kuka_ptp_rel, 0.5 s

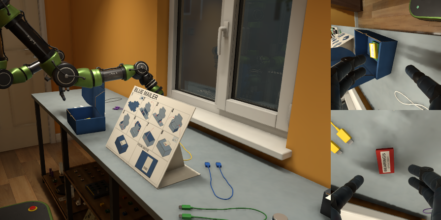R joints 0 31 65 -26 -63 -122, 731 -243 101, 14 12 -98, -66 75 0, 74, tips 0 -46 145, 12 45 147, -12 46 147. L joints 23 -8 119 10 -114 -105, 387 223 137, 6 -76 -64, -4 64 -77, 66, tips 0 42 145, 12 -41 147, -12 -41 146. Torso joints 633. Base. Camera 75 -1503 533, 47 84 -28, 87 -48 2

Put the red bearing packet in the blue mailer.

R: PTP_REL {A1 -0.81, A2 4.73, A3 -19.71, A4 -5.18, A5 12.79, A6 9.40}
R: GRIP(63.1)
R: SET_thumb({thumb_x 0.0, thumb_y 8.9, thumb_z -0.7})
R: SET_index({index_x 0.0, index_y -7.5, index_z 0.0})
R: SET_middle({middle_x 0.0, middle_y -7.2, middle_z -0.7})
L: GRIP(66.3)
